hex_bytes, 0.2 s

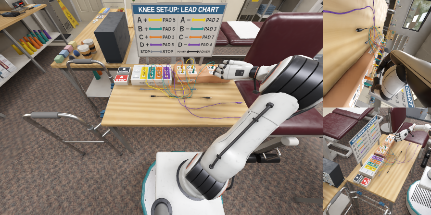R 398 498 667, -12 42 90, -99 0 -13, 3, tips 25 49 154, 26 85 156, 9 61 103, -14 58 92, -30 54 83. Base. Head 0 54. Camera 625, 0 81 58, 100 0 0

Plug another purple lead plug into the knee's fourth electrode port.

86F7DA6DF7979126BBFC58008008008008008007FE8047FC8008008007F980E815800800800800800
